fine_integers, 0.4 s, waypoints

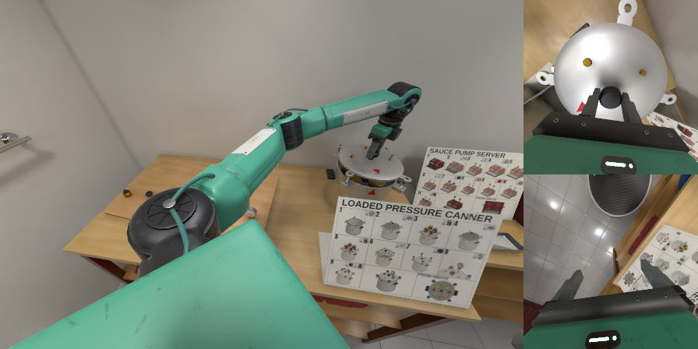R 398 -149 1145, 0 0 -100, 0 100 0, 110. L 766 310 1068, 1 0 -100, 100 7 1, 40. Base. Head 57 41. Camera 104 71 1452, 40 63 -66, 84 -54 0
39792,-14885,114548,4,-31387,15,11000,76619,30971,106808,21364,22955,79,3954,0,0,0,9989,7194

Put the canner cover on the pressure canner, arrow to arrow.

39792,-14885,114548,10,-31395,26,11000,76619,30971,106008,21536,22805,51,2955,-10,16,-6,9974,7196
